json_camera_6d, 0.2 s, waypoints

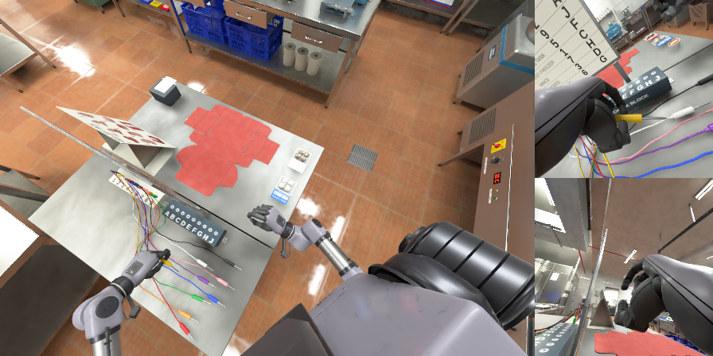R -70 149 678, -93 -13 35, -16 -72 -68, 8, tips 15 30 108, 22 63 109, 5 43 74, -11 40 66, -27 38 60. L -388 311 680, 11 23 97, -35 92 -18, 0, tips 13 -35 108, 22 -55 109, 5 -44 63, -12 -42 56, -28 -40 51. Base. Head -34 69. Camera 861, 0 -36 -93
{"right": {"position": [-0.070, 0.149, 0.678], "rotation": [-0.338, 0.688, -0.642, -0.162, -0.715, -0.680], "gripper": 0.008, "thumb": [0.015, 0.030, 0.108], "index": [0.022, 0.063, 0.109], "middle": [0.005, 0.043, 0.074], "ring": [-0.011, 0.040, 0.066], "little": [-0.027, 0.038, 0.060]}, "left": {"position": [-0.388, 0.311, 0.680], "rotation": [0.929, 0.322, -0.181, -0.354, 0.917, -0.184], "gripper": 0.000, "thumb": [0.013, -0.035, 0.108], "index": [0.022, -0.055, 0.109], "middle": [0.005, -0.044, 0.063], "ring": [-0.012, -0.042, 0.056], "little": [-0.028, -0.040, 0.051]}, "base": [0.000, 0.000, 0.000], "head": [-0.601, 1.201]}

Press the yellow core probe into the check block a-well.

{"right": {"position": [-0.070, 0.148, 0.678], "rotation": [-0.337, 0.688, -0.643, -0.162, -0.715, -0.680], "gripper": 0.008, "thumb": [0.015, 0.030, 0.108], "index": [0.022, 0.063, 0.109], "middle": [0.005, 0.043, 0.074], "ring": [-0.012, 0.041, 0.066], "little": [-0.027, 0.038, 0.059]}, "left": {"position": [-0.402, 0.255, 0.681], "rotation": [0.897, 0.442, -0.003, -0.441, 0.894, -0.083], "gripper": 0.000, "thumb": [0.018, -0.049, 0.100], "index": [0.021, -0.041, 0.100], "middle": [0.005, -0.044, 0.063], "ring": [-0.012, -0.043, 0.055], "little": [-0.027, -0.040, 0.051]}, "base": [0.000, 0.000, 0.000], "head": [-0.600, 1.201]}
